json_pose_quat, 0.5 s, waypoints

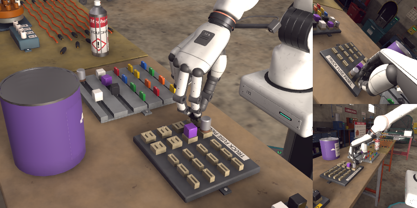R 518 112 52, 6 0 -100, 95 30 6, 12, tips 22 50 176, 33 80 177, 9 87 178, -15 61 80, -31 59 72. Base. Camera 1001 733 532, -43 -74 -52, -87 50 2
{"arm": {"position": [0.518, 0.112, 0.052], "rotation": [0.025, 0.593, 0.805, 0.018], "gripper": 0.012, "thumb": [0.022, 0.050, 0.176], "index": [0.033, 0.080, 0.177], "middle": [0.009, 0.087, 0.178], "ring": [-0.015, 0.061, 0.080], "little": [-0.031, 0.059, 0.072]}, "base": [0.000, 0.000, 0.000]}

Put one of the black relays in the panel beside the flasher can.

{"arm": {"position": [0.517, 0.112, 0.047], "rotation": [0.024, 0.593, 0.805, 0.016], "gripper": 0.000, "thumb": [0.019, 0.068, 0.170], "index": [0.033, 0.076, 0.175], "middle": [0.008, 0.072, 0.172], "ring": [-0.015, 0.062, 0.079], "little": [-0.030, 0.059, 0.072]}}
